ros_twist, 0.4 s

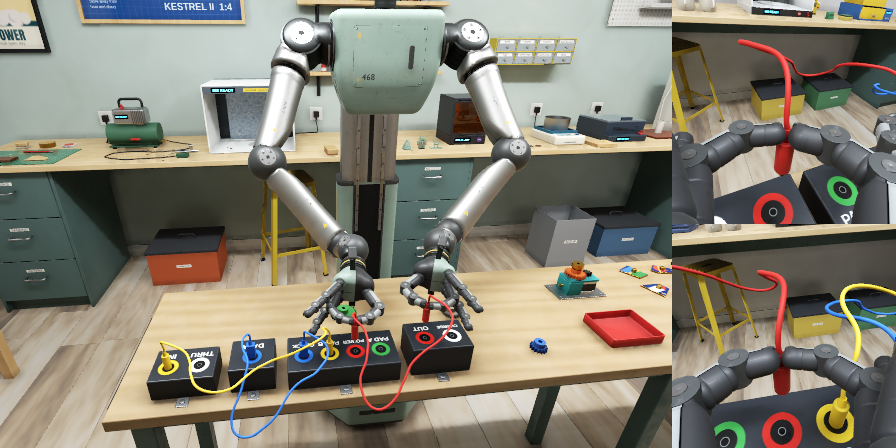R 680 -170 138, 98 -14 -15, -14 -99 3, 0, tips 0 -12 130, 23 89 140, 0 6 131, -23 80 144. L 677 -21 162, 90 -41 -11, -41 -91 3, 1, tips 0 12 129, 23 -90 139, 0 -6 131, -23 -80 144. Base. Camera 1265 -269 631, -90 10 -43, 11 99 0

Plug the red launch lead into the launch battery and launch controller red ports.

right_twist: {linear: {x: -0.026, y: 0.010, z: -0.068}, angular: {x: -0.05, y: 0.01, z: -0.01}}
right_gripper: {position: 0.000}
right_thumb: {thumb_x: 0.000, thumb_y: 0.000, thumb_z: 0.000}
right_index: {index_x: 0.000, index_y: 0.000, index_z: 0.000}
right_middle: {middle_x: 0.000, middle_y: 0.000, middle_z: 0.000}
right_ring: {ring_x: 0.000, ring_y: 0.000, ring_z: 0.000}
left_twist: {linear: {x: -0.018, y: 0.016, z: -0.076}, angular: {x: -0.06, y: -0.10, z: 0.00}}
left_gripper: {position: 0.000}
left_thumb: {thumb_x: 0.000, thumb_y: 0.000, thumb_z: 0.000}
left_index: {index_x: 0.000, index_y: 0.000, index_z: 0.000}
left_middle: {middle_x: 0.000, middle_y: 0.000, middle_z: 0.000}
left_ring: {ring_x: 0.000, ring_y: 0.000, ring_z: 0.000}
cmd_vel: {linear: {x: 0.000, y: 0.000}, angular: {z: 0.000}}
